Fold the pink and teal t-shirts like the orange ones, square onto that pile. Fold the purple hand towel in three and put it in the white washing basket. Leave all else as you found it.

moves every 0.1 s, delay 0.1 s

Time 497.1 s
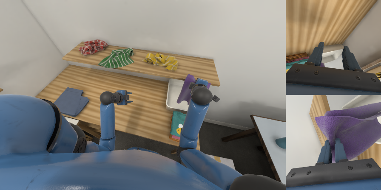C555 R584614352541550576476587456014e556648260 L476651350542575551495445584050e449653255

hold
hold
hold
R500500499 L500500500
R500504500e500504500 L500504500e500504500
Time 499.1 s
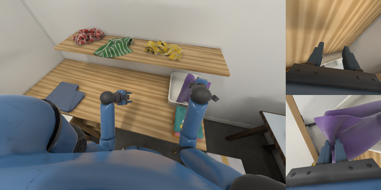C555 R584613353541550576476587456014e556648260 L476651350543575551495445584050e449653255

hold
hold
hold
hold
hold
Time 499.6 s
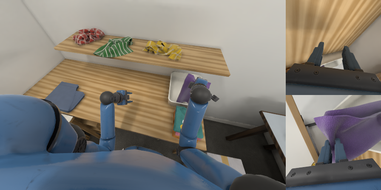C555 R584614353541550576476587456014e556648260 L476651350543575551495445584050e449653255

hold
hold
hold
hold
R498503492499499500500
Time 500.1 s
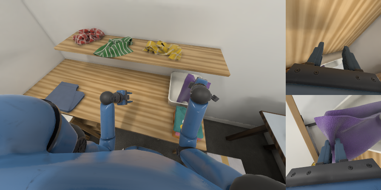C555 R584614353541550576476587456014e556648260 L476651350543575551495445584050e449653255

R497507486499498500500
R497509485499497501500
R497509487499497501500
R498508491498498501500
R498508494498498501500
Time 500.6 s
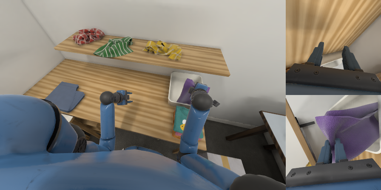C555 R583618346538552577477586453014e556650253 L476651350543575551495445584050e449653255

R499509496499497501500
R499509498499497501500
R500509498499498500500
R500509500499498500500
R501509505499497500500
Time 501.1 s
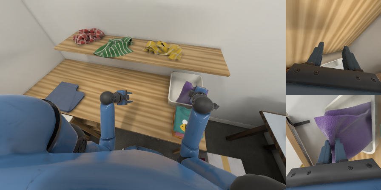C555 R583623345534554577479584450014e556651248 L476651350543575551495445584050e449653255

R503509510498497501500
R505510516499497501500
R505510520499496500500
R505510519499497500500
R505510518499498500500
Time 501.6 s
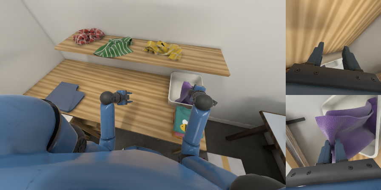C555 R585629354528556578481583447014e558651251 L476651350543575551495445584050e449653255

R504510517499498500500
R504511517498497501500
R505511518498497501500
R505510517
R502506510499499500500
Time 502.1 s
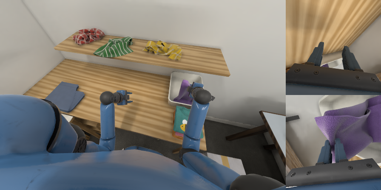C555 R588634363524559577483581444014e559649255 L476651350543575551495445584050e449653255

hold
hold
hold
R500500500
hold
hold
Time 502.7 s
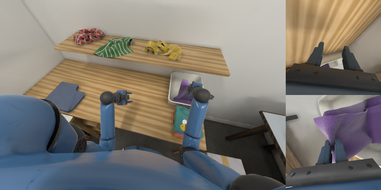C555 R588636364524559577483581443014e560649257 L476651350543575551495445584050e449653255

hold
hold
R502504506
R503509513499499501500
R504511516498499501500
R504512515497499500500
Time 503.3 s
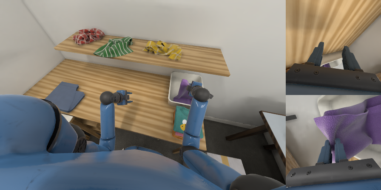C555 R589637367523560577483580443014e560648259 L476651350543575551495445584050e449653255

R504511514498499500500
R504510513498499501500
R503510513498498501500
R503511513
R504512513498499500500
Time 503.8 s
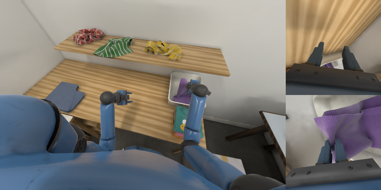C555 R591645376520564575483577439014e562646265 L476651350543575551495445584050e449653255

R504511513497499501500
R503511512
R502511512498500500500
R502512511498500500500
R503512511498500501500
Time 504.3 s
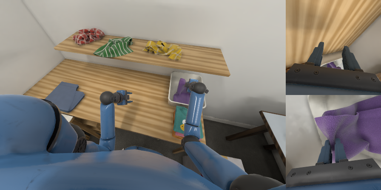C555 R593651382519567572483575436014e563644269 L476651350543575551495445584050e449653255

R503512511498500501500
R503512511498500500500
R502512510497500500500
R502512509497500501500
R502512510498500501500
